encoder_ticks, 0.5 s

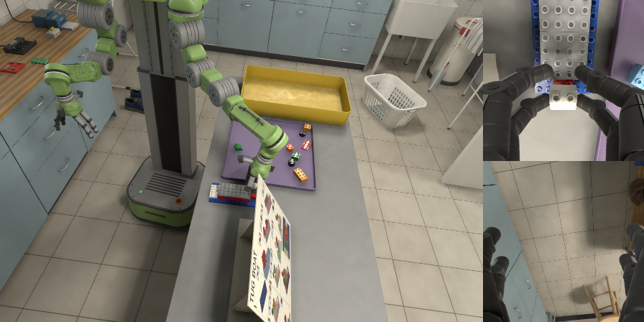R joints -5 -38 96 59 109 161 24, 427 -166 107, 0 0 -100, 0 100 0, 126, tips 18 -74 147, 18 74 147, -18 74 147, -18 -74 147. L joints 49 41 42 15 56 -131 9, 476 592 77, 3 -20 -98, -99 -15 0, 22, tips 19 19 146, 18 -19 147, -18 -21 147, -18 21 147. Torso joints 735. Base. Camera 1300 673 1044, -69 -11 -71, -24 97 8
1992,1617,3145,2716,3285,3877,2318,126,18,-74,147,18,74,147,-18,74,147,-18,-74,147,2604,2509,2521,2214,2690,559,2150,22,19,19,146,18,-19,147,-18,-21,147,-18,21,147,735,0,0,2048

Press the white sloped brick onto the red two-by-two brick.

1992,1617,3145,2716,3286,3877,2317,126,18,-74,147,18,74,147,-18,74,147,-18,-74,147,2605,2511,2478,2232,2665,596,2122,22,18,19,146,18,-19,146,-18,8,134,-18,-9,134,735,0,0,2048
